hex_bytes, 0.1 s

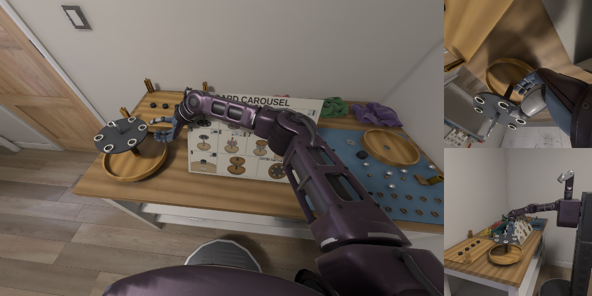R -234 365 377, -100 6 -6, 6 100 -1, 33, tips 13 16 104, 18 62 105, 3 62 105, -11 63 102, -23 65 92. Base. Head 6 52. Camera 523, 0 78 62, 100 0 0

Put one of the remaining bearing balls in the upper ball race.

8018007FB80080080095C800800800800800800800800800800800800800800800800800800800800
